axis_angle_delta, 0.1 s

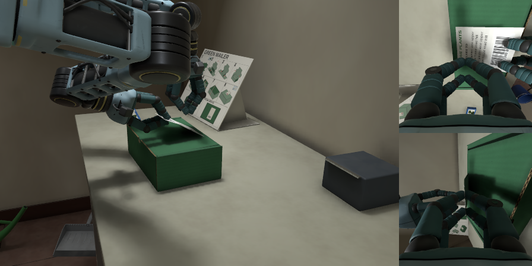R 477 2 139, 90 -18 -40, -40 8 -91, 0, tips 19 -7 130, 19 5 131, -19 6 130, -19 -5 131. L 557 18 147, 0 0 -100, -98 20 0, 0, tips 19 6 131, 19 -7 130, -19 -8 130, -19 5 130. Base. Camera 55 -721 391, 56 76 -33, 80 -59 1

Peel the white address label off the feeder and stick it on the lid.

right position: -0.8 0.1 -1.7; rotation: -0.11 0.99 0.10 0.1; thumb: 0.0 0.9 -0.4; index: 0.0 -1.5 -0.8; middle: 0.0 -1.4 -0.7; ring: 0.0 1.6 -0.8
left position: -0.9 -2.5 -1.9; rotation: -0.98 -0.14 -0.16 0.2; thumb: 0.0 -0.1 -0.1; index: 0.0 0.3 -0.1; middle: 0.0 0.3 -0.1; ring: 0.0 -0.4 -0.1
